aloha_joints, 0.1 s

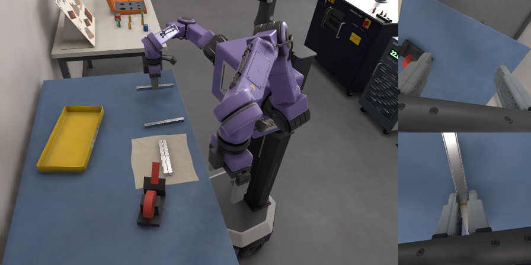R joints 140 96 49 139 -43 -124 102, 334 -328 56, -1 -1 -100, 24 97 -1, 15. L joints 160 -13 -45 89 56 -103 -11, 441 421 283, 0 0 -100, 0 100 0, 94. Torso joints 693. Base. Camera 727 767 844, -37 -63 -68, -88 47 5
[2.792, -0.233, -0.782, 1.559, 0.970, -1.799, -0.193, 1.00, 2.437, 1.676, 0.859, 2.418, -0.753, -2.170, 1.778, 0.16, 0.693, 0.000, 0.000, 0.000]

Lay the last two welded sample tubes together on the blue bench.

[2.791, -0.231, -0.782, 1.557, 0.970, -1.800, -0.193, 1.00, 2.406, 1.286, 0.856, 2.387, -0.792, -1.800, 1.790, 0.00, 0.693, 0.000, 0.000, 0.000]
